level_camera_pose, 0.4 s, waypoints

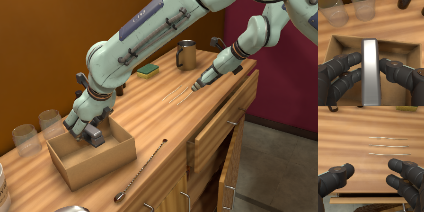R 126 478 924, -54 74 40, 60 0 80, 56, tips 0 -40 176, 15 38 178, -15 38 178. L -232 483 689, -40 84 37, 68 0 73, 23, tips 0 23 176, 15 -24 178, -15 -21 177. Camera 604, -3 52 85, 100 5 0
R531619481446574540560500580056t500500500i500500500m500500500 L442621422460584537568500573023t500500500i500500500m500500500

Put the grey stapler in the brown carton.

Rm500499500 L442637422460584537567500574008t500487496i500512496m500509497
